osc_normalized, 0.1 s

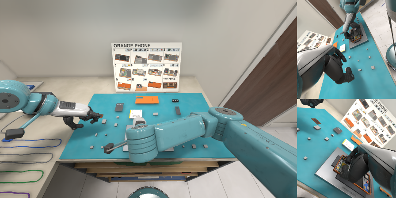R 366 47 33, 0 9 -100, 100 0 0, 6, tips 18 32 107, 18 63 108, 7 43 73. L 382 246 95, 0 0 -100, -43 90 0, 13, tips 18 -27 106, 17 -67 108, 7 -43 74. Base. Head 0 46. Camera 168 0 466, 70 0 -72, 0 -100 0

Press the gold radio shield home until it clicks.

[0.000, 0.000, 0.000, 0.000, 0.000, 0.000, 0.86, 0.000, 0.000, 0.000, 0.000, 0.000, 0.000, 0.000, 0.000, 0.000, 0.000, 0.000, 0.000, 0.000, 0.000, 0.000, 0.73, 0.000, 0.000, 0.000, 0.000, 0.000, 0.000, 0.000, 0.000, 0.000, 0.000, 0.000, 0.000, 0.000, 0.000]
